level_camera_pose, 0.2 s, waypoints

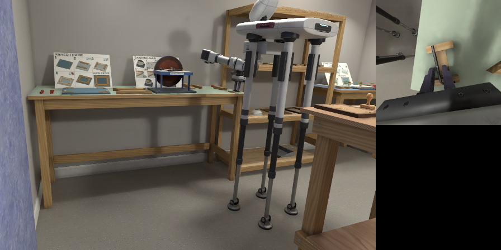R 432 270 2366, -13 98 -16, -73 1 68, 20. Base. Camera 1111, 1 25 97, 100 -5 0
R608568842487598484427501568020 B500500500

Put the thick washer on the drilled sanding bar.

R608565841487598484426501568020
